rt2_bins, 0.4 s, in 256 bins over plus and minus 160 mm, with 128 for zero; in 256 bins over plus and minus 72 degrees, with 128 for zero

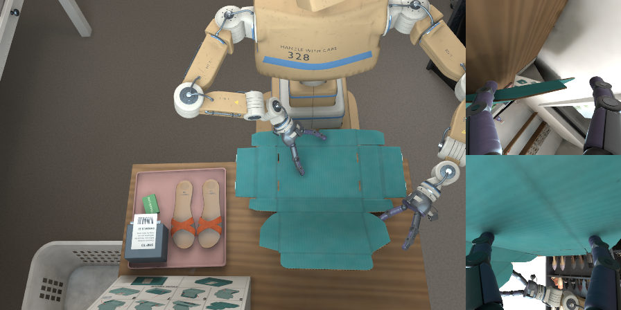R 375 -21 755, 36 60 -71, -85 53 2, 126, tips 0 -78 145, 0 74 147. L 684 178 857, 68 -68 -25, 62 37 69, 126, tips 0 75 146, 0 -75 146. Base. Camera 1022 -125 2155, -42 -11 -90, -2 99 -11

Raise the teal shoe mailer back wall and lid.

0 128 128 129 128 128 128 13 128 130 129 128 128 128 68 120 156 124 156 108 0 128 128 128 128 129 128 128 128 128
